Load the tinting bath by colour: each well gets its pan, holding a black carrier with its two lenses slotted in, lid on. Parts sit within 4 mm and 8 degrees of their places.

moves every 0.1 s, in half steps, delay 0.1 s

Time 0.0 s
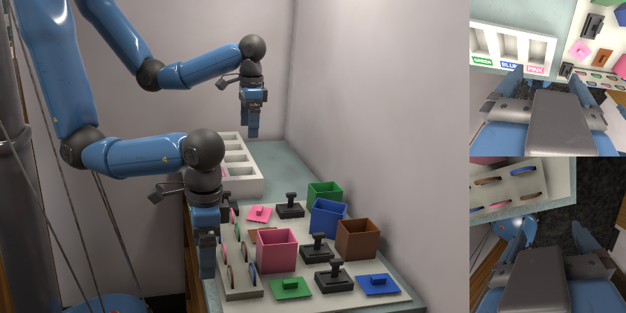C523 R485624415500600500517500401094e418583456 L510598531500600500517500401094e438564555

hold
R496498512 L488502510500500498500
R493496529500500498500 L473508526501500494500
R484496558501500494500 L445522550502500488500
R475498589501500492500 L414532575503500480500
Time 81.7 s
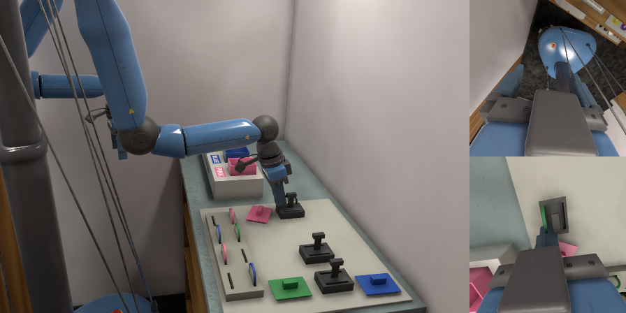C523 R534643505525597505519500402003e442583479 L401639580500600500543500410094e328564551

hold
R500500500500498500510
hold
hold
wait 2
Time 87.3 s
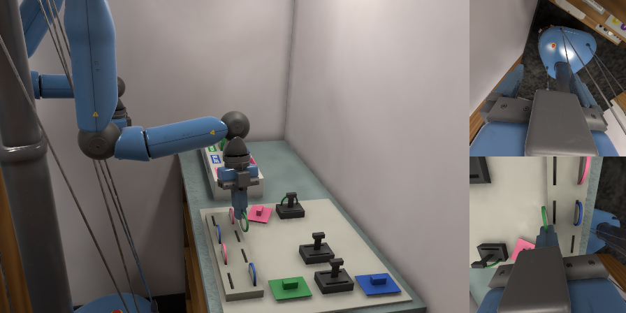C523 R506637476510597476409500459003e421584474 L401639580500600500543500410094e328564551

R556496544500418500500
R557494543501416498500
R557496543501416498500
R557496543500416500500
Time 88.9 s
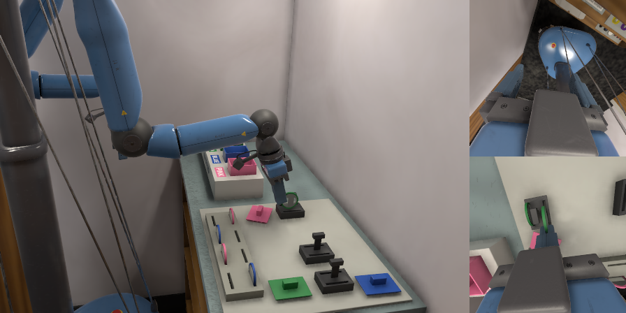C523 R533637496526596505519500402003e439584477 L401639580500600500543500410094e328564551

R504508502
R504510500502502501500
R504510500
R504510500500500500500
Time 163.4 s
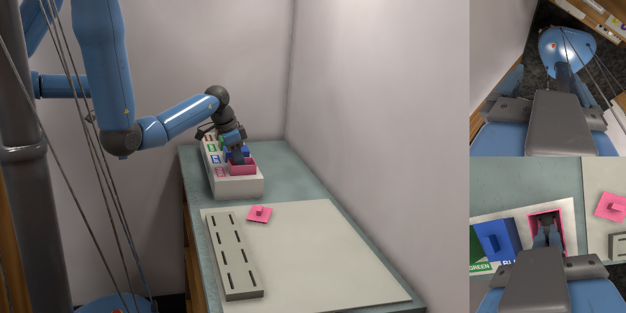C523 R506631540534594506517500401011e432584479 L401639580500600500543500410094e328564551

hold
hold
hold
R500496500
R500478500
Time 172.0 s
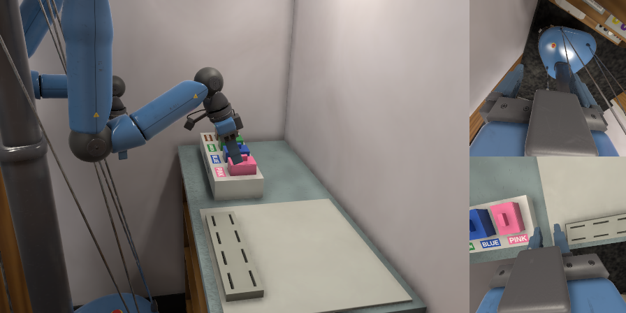C523 R502613511533594506518500402026e418584469 L401639580500600500543500410094e328564551

R499500502
hold
hold
hold
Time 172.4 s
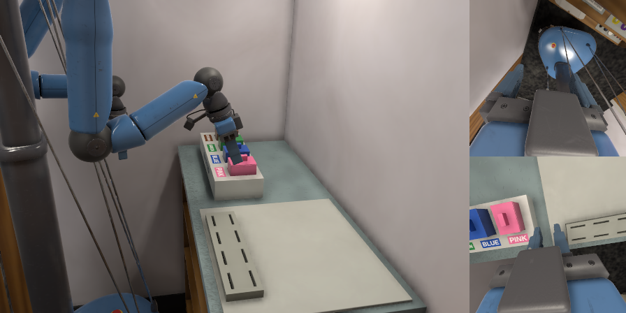C523 R502613511533594506518500402026e418584469 L401639580500600500543500410094e328564551

hold
hold
hold
hold
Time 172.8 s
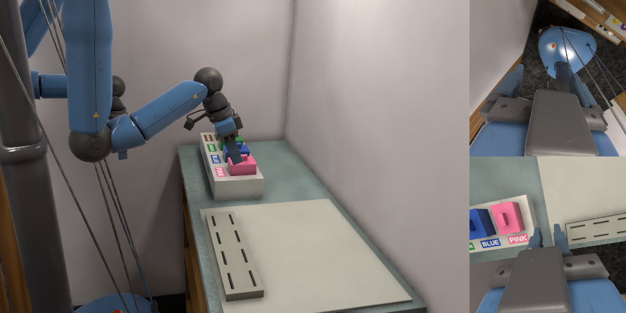C523 R502613511533594506518500402026e418584469 L401639580500600500543500410094e328564551

hold
hold
hold
hold
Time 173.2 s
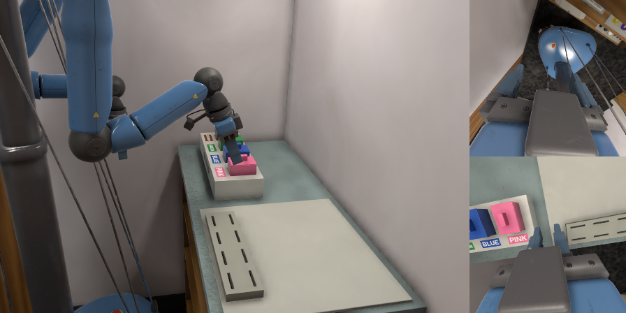C523 R502613511533594506518500402026e418584469 L401639580500600500543500410094e328564551

done
